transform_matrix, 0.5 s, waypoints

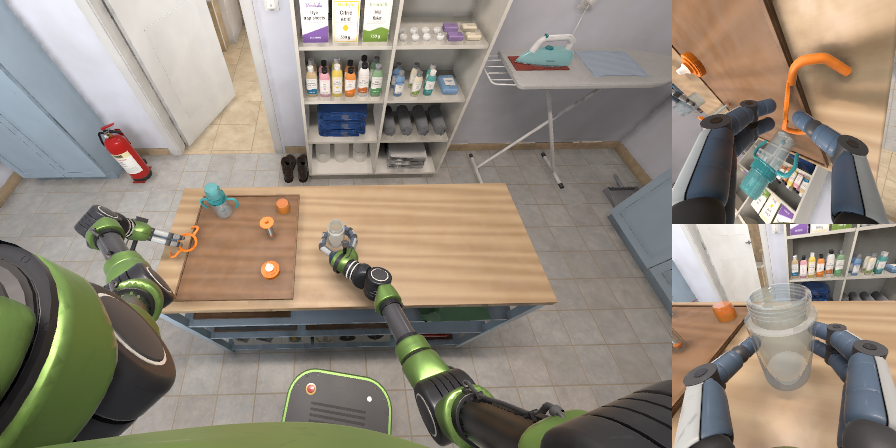R 586 87 77, 90 36 -22, 37 -93 0, 53, tips 0 -35 145, 12 34 146, -12 35 147. L 488 610 66, 24 -61 -76, 35 78 -52, 18, tips 0 18 144, 12 -17 146, -12 -17 146. Base. Camera 102 13 907, 53 8 -84, 15 -99 0
right matrix: 0.209 0.371 0.905 0.586 0.082 -0.929 0.362 0.087 0.975 -0.002 -0.224 0.077; gripper: 0.053; thumb: 0.000 -0.035 0.145; index: 0.012 0.034 0.146; middle: -0.012 0.035 0.147
left matrix: -0.906 0.348 0.240 0.488 0.140 0.782 -0.607 0.610 -0.399 -0.517 -0.757 0.066; gripper: 0.018; thumb: 0.000 0.018 0.144; index: 0.012 -0.017 0.146; middle: -0.012 -0.017 0.146
base: 0.000 0.000 0.000

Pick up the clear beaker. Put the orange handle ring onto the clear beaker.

right matrix: 0.209 0.371 0.905 0.586 0.081 -0.929 0.362 0.086 0.975 -0.002 -0.224 0.077; gripper: 0.038; thumb: 0.000 -0.023 0.143; index: 0.012 0.024 0.145; middle: -0.012 0.024 0.145
left matrix: -0.906 0.348 0.241 0.489 0.139 0.782 -0.607 0.610 -0.400 -0.517 -0.757 0.066; gripper: 0.007; thumb: 0.000 0.012 0.145; index: 0.012 -0.010 0.146; middle: -0.012 -0.011 0.146
base: 0.000 0.001 0.000
